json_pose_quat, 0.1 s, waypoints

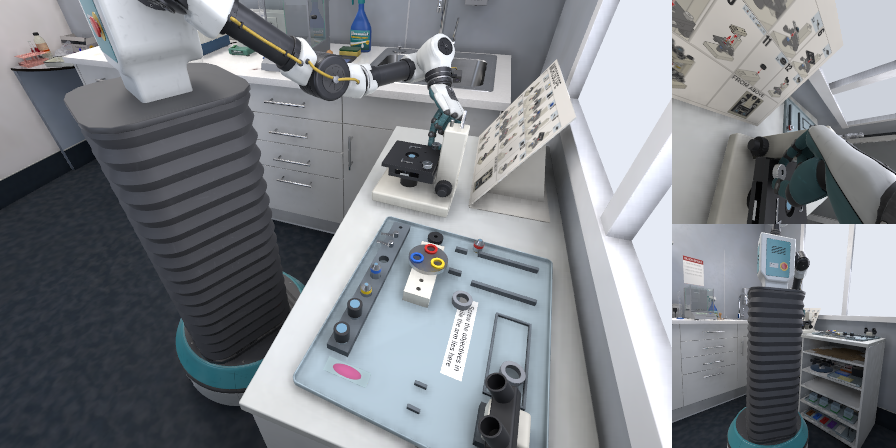R 486 -416 956, -42 3 -91, -7 -100 0, 8, tips 13 30 125, 15 61 125, 7 45 63, -10 42 56, -22 42 51. Base. Camera -228 -880 1382, 48 60 -65, 77 -64 -3
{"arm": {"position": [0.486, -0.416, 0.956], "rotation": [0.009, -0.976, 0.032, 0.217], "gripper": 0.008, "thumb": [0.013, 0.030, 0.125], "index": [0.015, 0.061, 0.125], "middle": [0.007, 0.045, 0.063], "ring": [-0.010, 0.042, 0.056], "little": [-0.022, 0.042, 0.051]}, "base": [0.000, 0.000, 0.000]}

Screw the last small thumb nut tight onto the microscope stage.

{"arm": {"position": [0.488, -0.417, 0.957], "rotation": [0.005, -0.976, 0.015, 0.217], "gripper": 0.000, "thumb": [0.012, 0.030, 0.125], "index": [0.015, 0.061, 0.126], "little": [-0.021, 0.042, 0.051]}, "base": [0.000, 0.000, 0.001]}
